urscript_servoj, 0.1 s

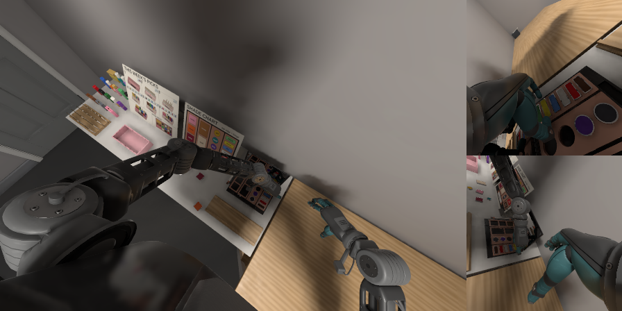R joints -17 43 -1 132 53 -68 -17, 379 -233 264, 0 1 -100, 70 71 1, 96, tips 15 -12 123, 21 106 124, 4 106 125, -13 107 122. L joints 43 14 -91 64 76 -28 -47, 425 -62 13, 9 0 -100, -3 100 0, 29, tips 16 -17 106, 17 -77 107, 6 -45 63, -10 -43 56. Torso joints 719. Base. Head 35 69. Camera 206 32 897, 30 21 -93, 57 -82 0
servoj([-0.2885, 0.7435, -0.0233, 2.2981, 0.9178, -1.1918, -0.3031]) # right
rq_move(0) # right
set_thumb([0.015, -0.012, 0.123]) # right
set_index([0.021, 0.106, 0.124]) # right
set_middle([0.004, 0.106, 0.125]) # right
set_ring([-0.013, 0.107, 0.122]) # right
servoj([0.7428, 0.2403, -1.5911, 1.1257, 1.3234, -0.4907, -0.8288]) # left
rq_move(179) # left
set_thumb([0.016, -0.017, 0.106]) # left
set_index([0.017, -0.077, 0.107]) # left
set_middle([0.006, -0.045, 0.063]) # left
set_ring([-0.010, -0.043, 0.056]) # left
set_torso([0.719])
set_base([0.000, 0.000, 0.0000])
set_head([0.6098, 1.2010])

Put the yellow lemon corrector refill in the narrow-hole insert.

servoj([-0.2893, 0.7437, -0.0228, 2.2986, 0.9176, -1.1918, -0.3031]) # right
servoj([0.7545, 0.2443, -1.6063, 1.1344, 1.3274, -0.4859, -0.8151]) # left
set_index([0.016, -0.077, 0.108]) # left
set_middle([0.006, -0.044, 0.069]) # left
set_ring([-0.010, -0.042, 0.061]) # left
set_base([0.000, 0.000, 0.0002])
